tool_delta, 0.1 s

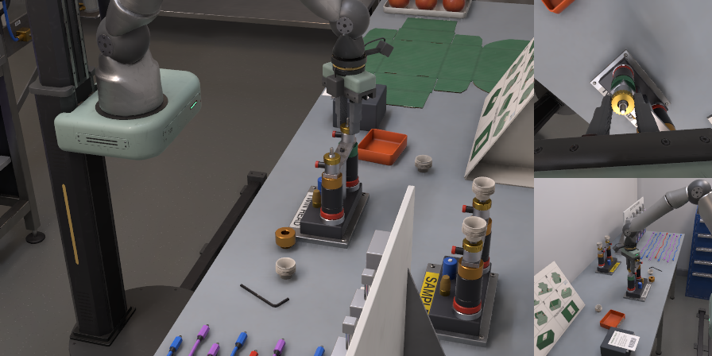R 133 812 1605, 0 100 0, 58 0 -81, 28. Base. Camera 999, -2 50 87, 100 4 0

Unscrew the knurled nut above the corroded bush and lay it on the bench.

R500500500500500442472 B500500500
